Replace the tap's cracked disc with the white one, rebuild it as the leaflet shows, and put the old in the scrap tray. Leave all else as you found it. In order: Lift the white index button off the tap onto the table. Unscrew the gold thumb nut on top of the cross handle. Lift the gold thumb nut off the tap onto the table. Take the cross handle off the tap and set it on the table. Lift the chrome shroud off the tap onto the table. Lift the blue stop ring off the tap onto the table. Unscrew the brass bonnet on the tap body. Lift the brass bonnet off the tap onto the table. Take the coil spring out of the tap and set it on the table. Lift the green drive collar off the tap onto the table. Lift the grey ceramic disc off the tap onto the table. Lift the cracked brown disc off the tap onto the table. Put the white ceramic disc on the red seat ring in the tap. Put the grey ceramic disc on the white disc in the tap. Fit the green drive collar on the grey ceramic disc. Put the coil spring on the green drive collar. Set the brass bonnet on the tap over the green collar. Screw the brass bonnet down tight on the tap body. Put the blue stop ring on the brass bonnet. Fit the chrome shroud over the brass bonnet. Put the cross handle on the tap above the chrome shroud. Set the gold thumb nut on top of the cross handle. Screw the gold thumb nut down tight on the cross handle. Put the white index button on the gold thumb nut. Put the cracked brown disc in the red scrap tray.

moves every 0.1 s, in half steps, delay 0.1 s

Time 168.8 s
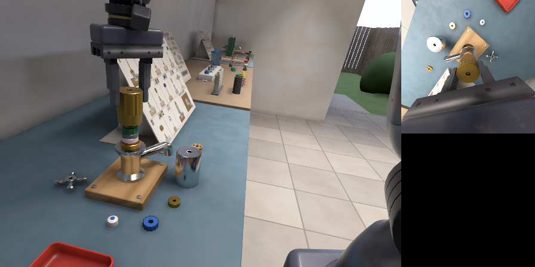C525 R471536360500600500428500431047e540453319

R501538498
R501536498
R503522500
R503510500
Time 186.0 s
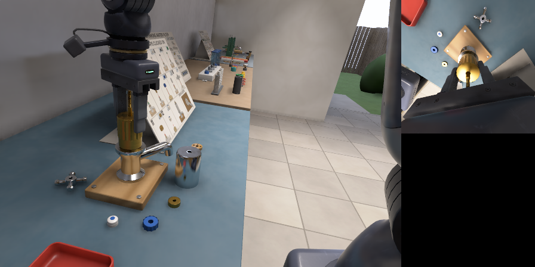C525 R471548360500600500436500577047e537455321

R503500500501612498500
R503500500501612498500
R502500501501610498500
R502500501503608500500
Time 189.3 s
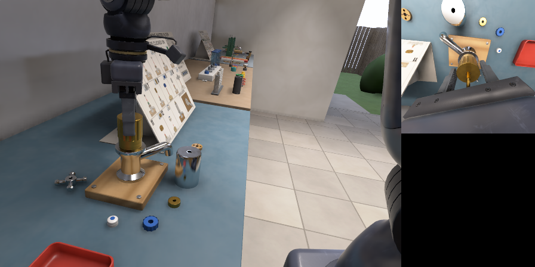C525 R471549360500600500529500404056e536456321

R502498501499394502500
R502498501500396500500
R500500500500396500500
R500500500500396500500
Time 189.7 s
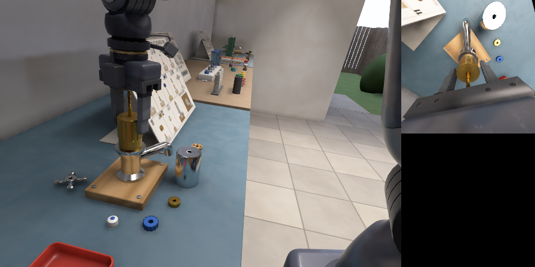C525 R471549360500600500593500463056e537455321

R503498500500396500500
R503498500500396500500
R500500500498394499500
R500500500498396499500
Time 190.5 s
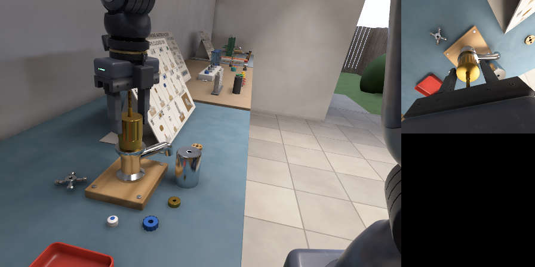C525 R472549360500600500536500593056e536455321

R501498498500394500500
R503498500500394500500
R502500501500396500500
R500500500498396499500
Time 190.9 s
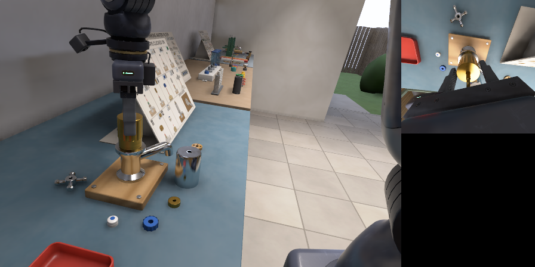C525 R472549360500600500458500591056e537455321

R501498498498396499500
R501498498500394500500
R502498501499394502500
R502500501500396500500
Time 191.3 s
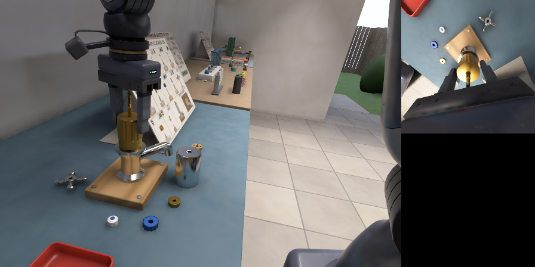C525 R471549360500600500410500543056e536455321

R500500500500420500500
R501498498500462500500
hold
hold
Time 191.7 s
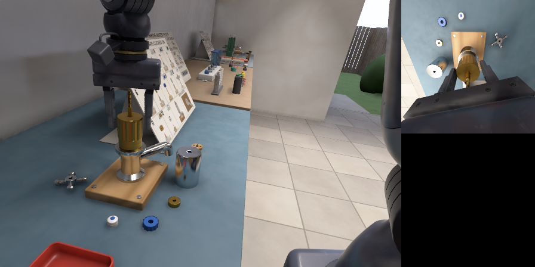C525 R471548360500600500401500488056e537455321

R500500500500502500460
R500500500500500500460
R501500498500500500460
R503500500500500500490
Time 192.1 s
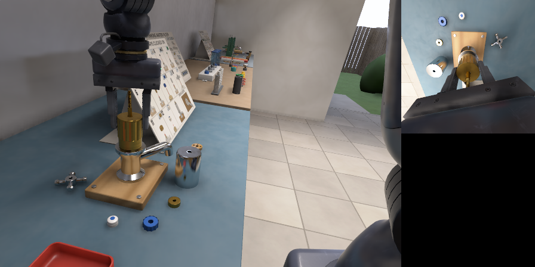C525 R471549360500600500401500488047e536455321

R503500500500522500490
R503500500500562500490
R503500500500590500500
R503500500500598500500
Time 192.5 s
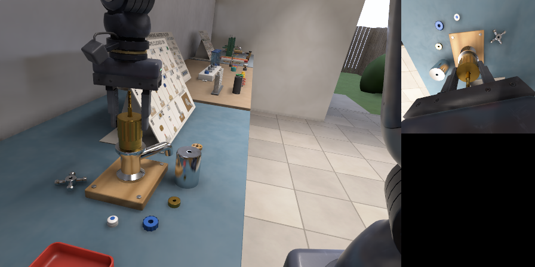C525 R471549360500600500402500518047e536455321

R501500498500600500500
R501500498500600500500
R503500500502596501500
R503500500503600500500
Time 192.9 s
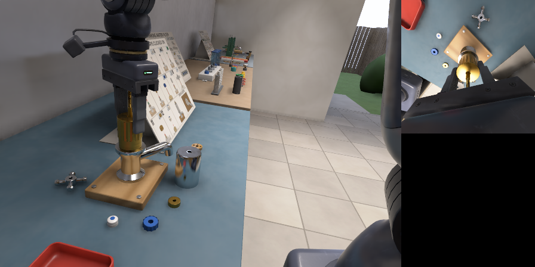C525 R471549360500600500433500574047e536455321

R503500500501600498500
R502500501501598498500
R500500500502602501500
R500498500500604500500
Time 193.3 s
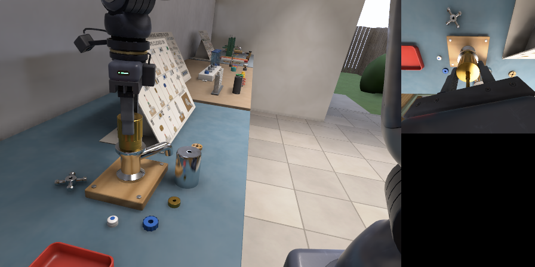C525 R472549360500600500499500600048e536455321

R500498500502582501500
R500498500502542501500
hold
R503498500501506498500
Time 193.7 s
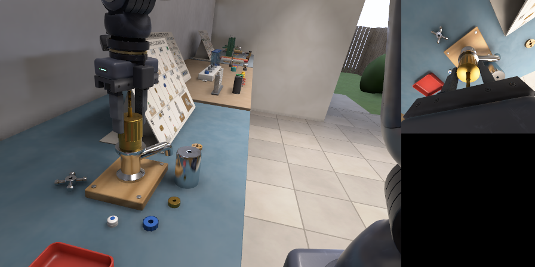C525 R471549360499600500550500587048e537455321

hold
hold
R503498500500504500513
hold
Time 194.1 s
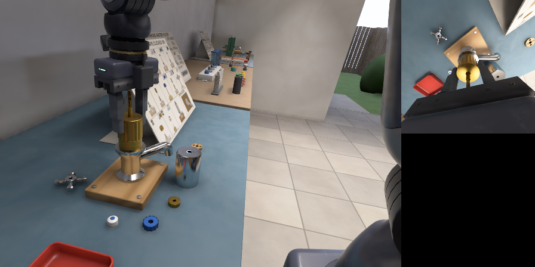C525 R471549360500600500551500586047e537455321

hold
hold
R500484500
R500456500
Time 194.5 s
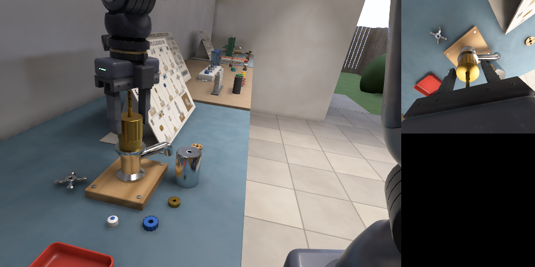C525 R471549360500600500552500586060e537455321

R500426500
R500404500
R507406488
R518420471
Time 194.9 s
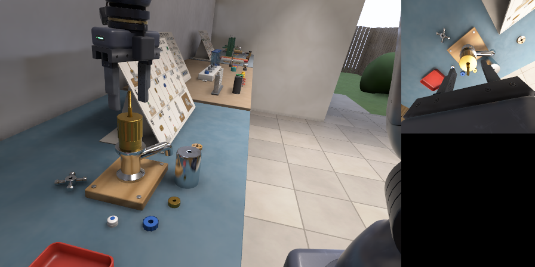C525 R471531360500600500552500585060e542452317

R531452445
R542490421
R546526416500500500484
R543558422
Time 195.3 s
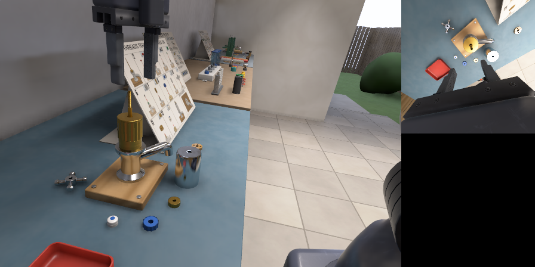C525 R477524349500600500552500585060e550449311

R533580439
R525592456
R518602468
R513606477
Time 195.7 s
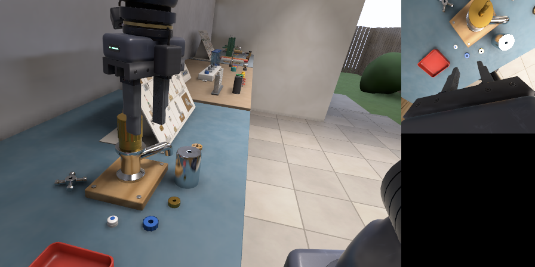C525 R485540335500600500552500585044e556447306

R510608485
R507608491
R505600494
R502582497500500500500
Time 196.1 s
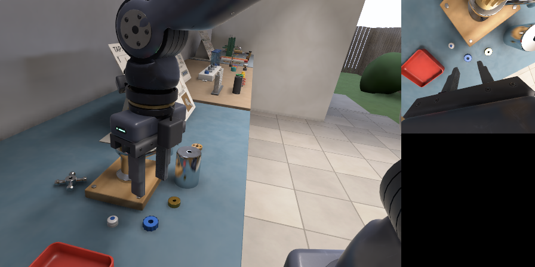C525 R487567332500600500552500585044e542451311

R501554498
R503522500
hold
hold
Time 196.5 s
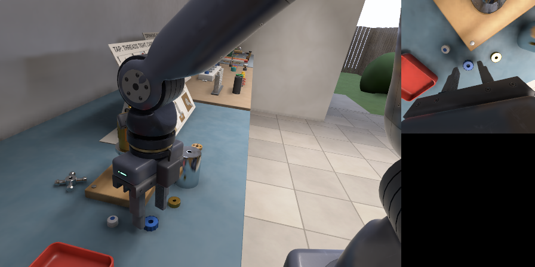C525 R487577331500600500552500585044e537453313

hold
R500512500
R500524500
R500524500
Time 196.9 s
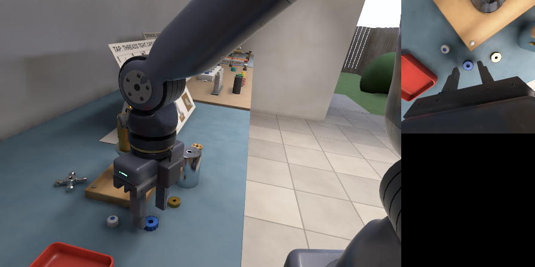C525 R488578331500600500552500585044e535454313

R502518501
R502510501
hold
hold
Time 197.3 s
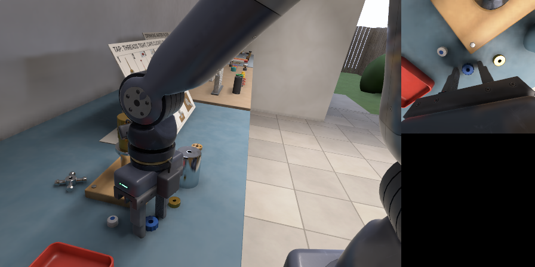C525 R487582331500600500552500585044e533455314

R500498500500500500460
R500498500500500500460
R500500500500500500460
hold
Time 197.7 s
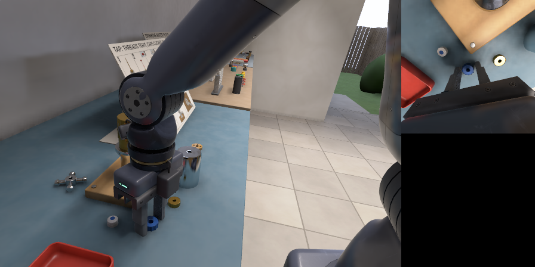C525 R487582331500600500552500585027e533455314

hold
hold
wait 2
R502472501
R502442501
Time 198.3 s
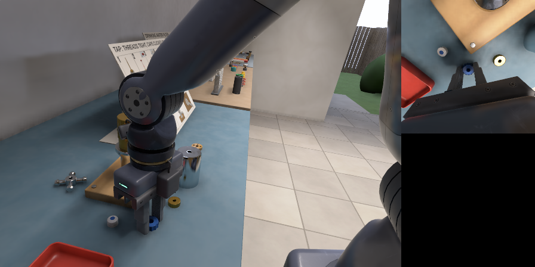C525 R487581331500600500552500585026e533455314

R499416502
R498402503
R497394508
R496392512
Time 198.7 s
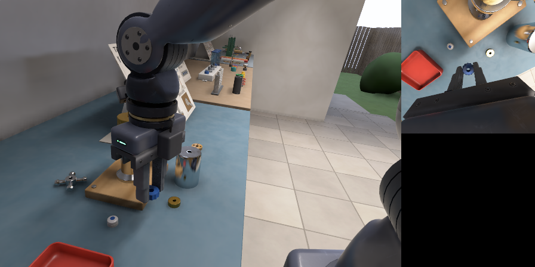C525 R487559332500600500552500585026e548449309

R492394517
R487396523
R482400532
R477406543
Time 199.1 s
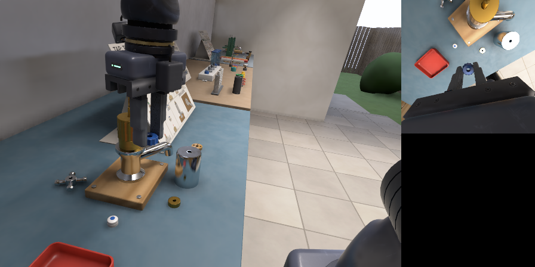C525 R485539336500600500552500585026e555447306

R468420556
R461438571
R456466582
R454492584
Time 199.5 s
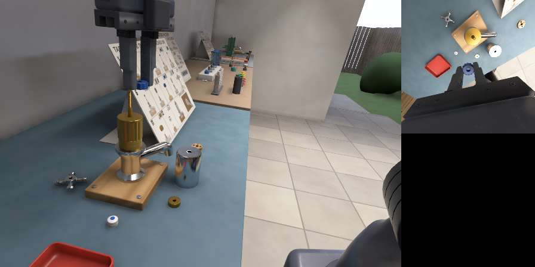C525 R478523349500600500552500585026e552448310

R466520562
R482536536
R493536515
R499528504
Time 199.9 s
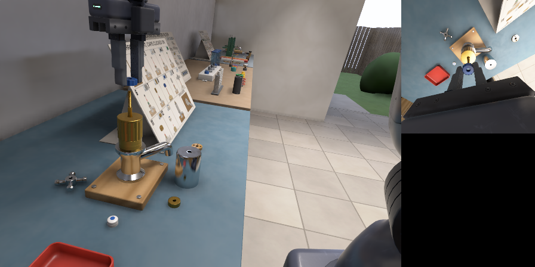C525 R471528360500600500552500585026e542453318

R502514501
R501504498
R501500498
hold
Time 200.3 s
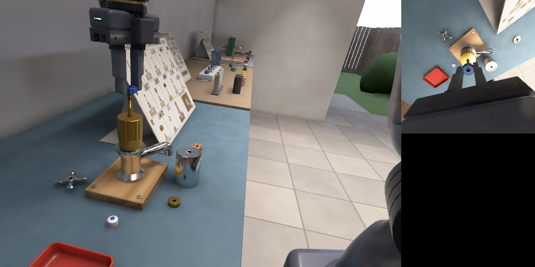C525 R471530360500600500552500585026e541453318

R502504501
R502522501
R502540501
R501536498
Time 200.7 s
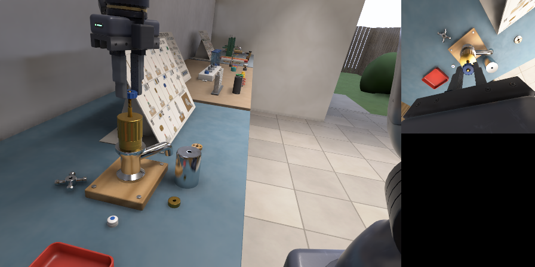C525 R471534360500600500552500585026e540453319

R501524498
hold
hold
R503500500
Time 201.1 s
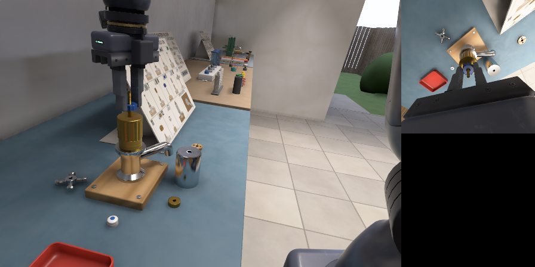C525 R471538360500600500552500585026e539454319

hold
hold
R500508500
R500516500
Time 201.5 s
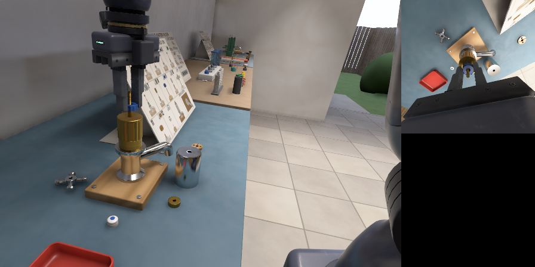C525 R471539360500600500552500585026e539454319

R500518500
R500512500
hold
hold
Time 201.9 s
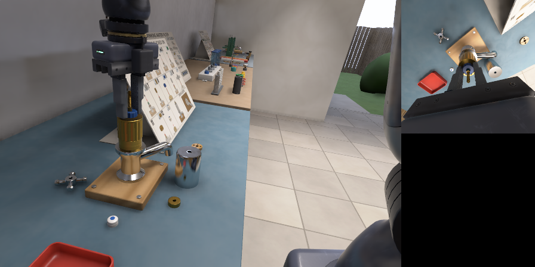C525 R471542360500600500552500585026e538455320

hold
R502500501500500500513
hold
hold
hold
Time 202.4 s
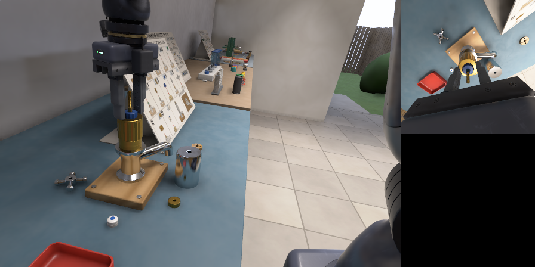C525 R471542361500600500552500585039e538455320

R501490498
R501474498
R501454498
R500434500
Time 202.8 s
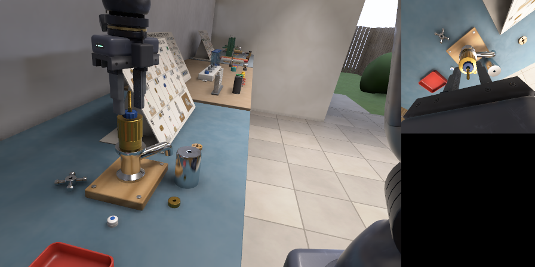C525 R471537360500600500552500585039e539454319

R510428503500500500533
R526430505
R554454509
R580484515
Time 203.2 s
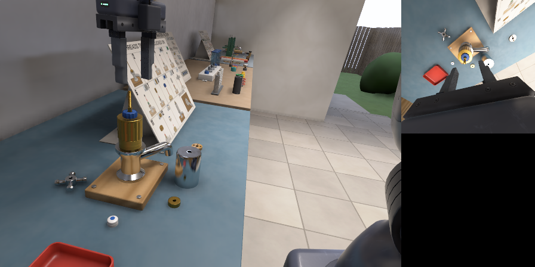C525 R475524361500600500552500585055e543452317

R592514516
R590542515
R571566513
R554582509
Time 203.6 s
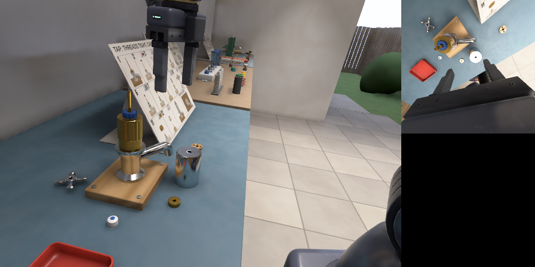C525 R495532365500600500552500585072e555448313

R538594507
R526600503
R514594501
R506574499
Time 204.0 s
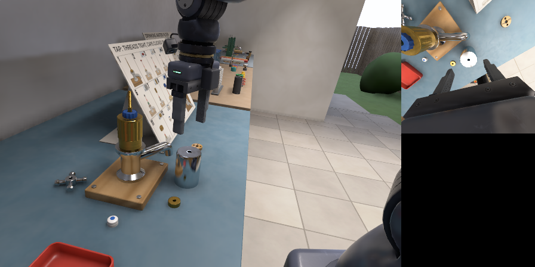C525 R501551366500600500552500585072e554449316

R503548500
R501522498
hold
R500498500
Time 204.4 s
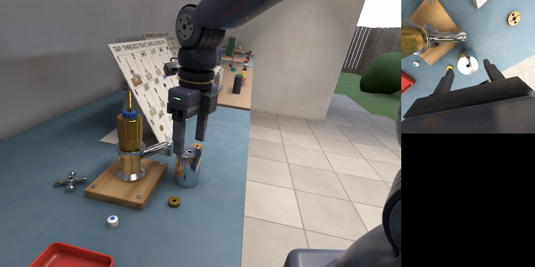C525 R501559366500600500552500585072e550451320

hold
hold
R501514498
R503530500
R502536501
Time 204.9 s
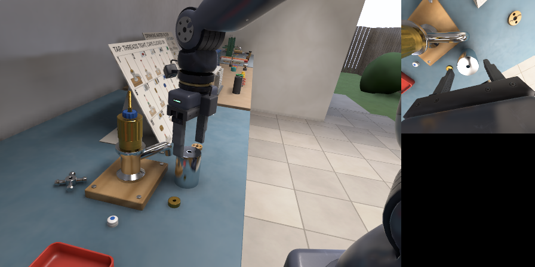C525 R501561366500600500552500585072e549451321

R500534500
R501526498
R501518498
R500510500
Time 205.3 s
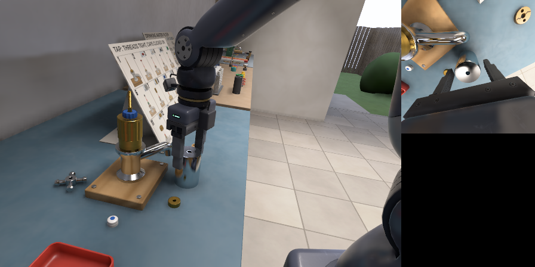C525 R501568366500600500552500585072e546453324

hold
hold
R501498498500500500460
R501498498500500500460
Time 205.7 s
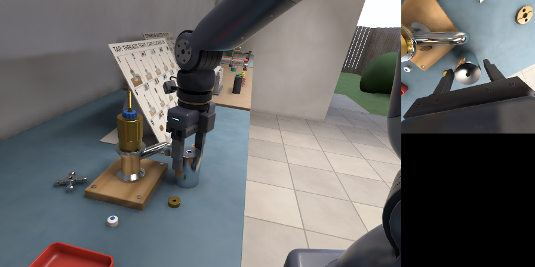C525 R501569366500600500552500585070e545453324

R500500500500500500460
R500500500500500500460
R500500500500500500490
R500500500500500500490
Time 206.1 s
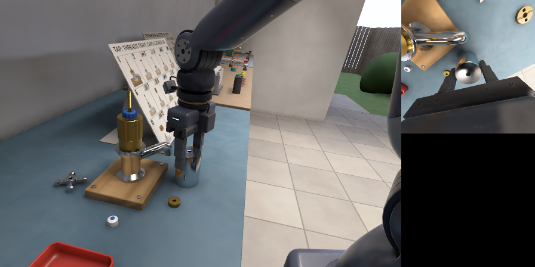C525 R501569366500600500552500585055e545453324

R500500500500500500490
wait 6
R500502500
hold
hold
R500476500
R499448502
R497422500
R497408498
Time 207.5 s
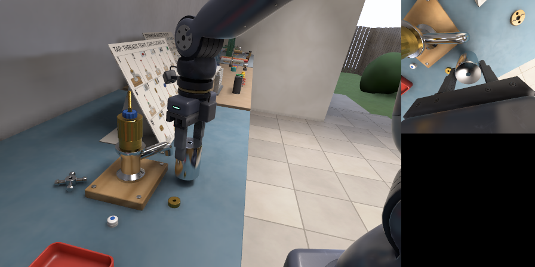C525 R501562366500600500552500585055e548452322

R494400498
R490398500
R486400499
R481402498
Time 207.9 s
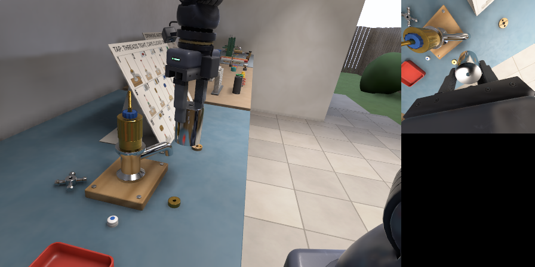C525 R499540366500600500552500585055e555448315

R475406496
R465408493
R452418490
R437428489
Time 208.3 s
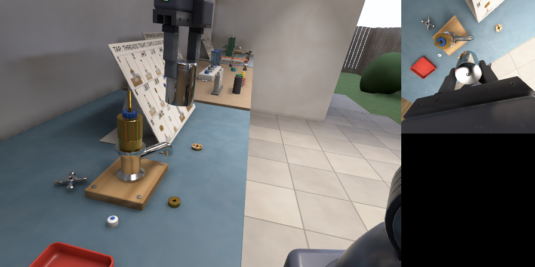C525 R491517364500600500552500585055e556448312

R422454487
R413478485
R427512486
R450540489
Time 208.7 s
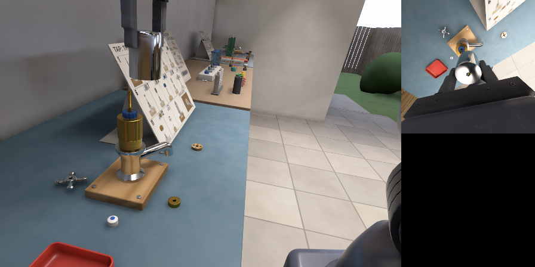C525 R475512361501600500552499585055e545451316

R477564494
R493578499
R502566501
R503540500
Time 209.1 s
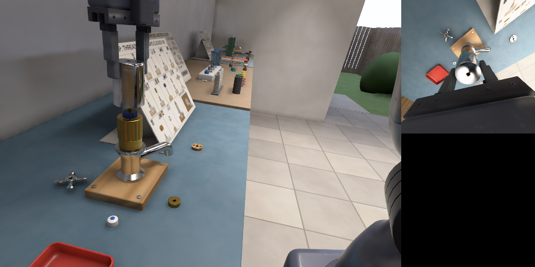C525 R471526360501600500552500585055e541453318

R503526500
R501520498
R501510498
hold
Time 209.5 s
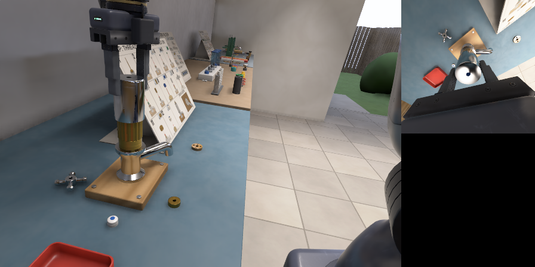C525 R471531360500600500552500585055e541453318

R502500501
hold
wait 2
R501496498
hold
